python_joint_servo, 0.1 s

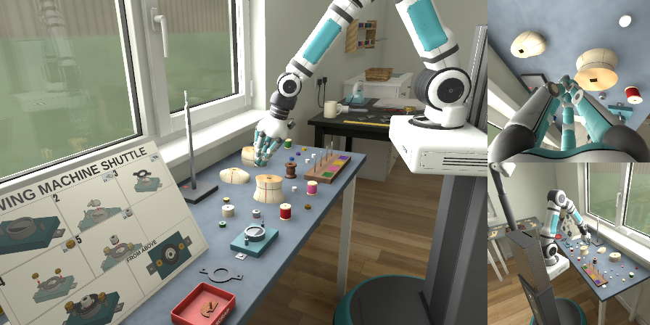R joints -5 20 124 -2 17 -88, 571 47 122, 33 2 -94, -9 100 -1, 1, tips 0 -7 148, 7 -1 151, 4 8 151, -6 8 148, -8 -2 150. Torso joints 637. Base. Camera 403 1086 506, 20 -91 -35, -98 -20 -3
arm.servo_j([-0.095, 0.349, 2.160, -0.034, 0.292, -1.532])
arm.gripper.move(0.001)
arm.move_thumb(0.000, -0.007, 0.148)
arm.move_index(0.007, -0.001, 0.151)
arm.move_middle(0.004, 0.008, 0.151)
arm.move_ring(-0.006, 0.008, 0.148)
arm.move_little(-0.008, -0.002, 0.150)
torso.move(0.637)
base.move(0.000, 0.000, 0.000)

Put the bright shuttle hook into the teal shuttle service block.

arm.servo_j([-0.198, 0.372, 2.125, -0.042, 0.324, -1.408])
arm.gripper.move(0.000)
arm.move_thumb(-0.001, -0.001, 0.145)
arm.move_index(-0.001, 0.002, 0.147)
arm.move_middle(-0.004, -0.003, 0.145)
arm.move_ring(-0.001, 0.003, 0.145)
arm.move_little(0.002, 0.002, 0.145)
